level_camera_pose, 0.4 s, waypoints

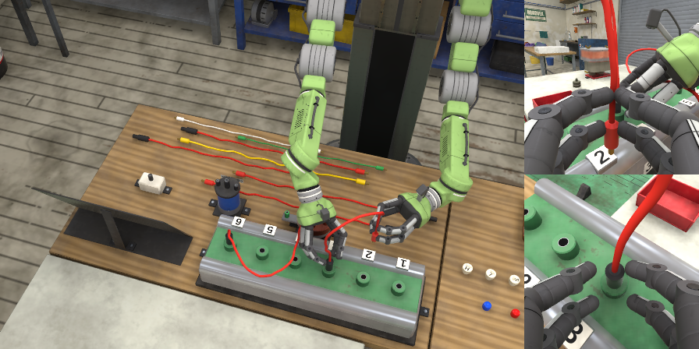R 134 1302 745, 27 70 -66, -93 0 -38, 25, tips 18 -21 147, 18 20 147, -18 22 147, -18 -21 147. L 260 1257 791, -84 0 -54, -54 -1 84, 0, tips 19 9 145, 18 -6 144, -18 -12 146, -18 12 146. Base. Camera 2252, -2 79 61, 100 2 0
R534825436527570434407500462025t500500500i500500500m500500500r500500500 L565814448416500446446499584000t500500500i500500500m500500500r500500500 B500500500

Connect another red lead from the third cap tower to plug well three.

R532822439527570434407500462026t500500501m500498500 Lt500474484i500535475m500541472r500459473
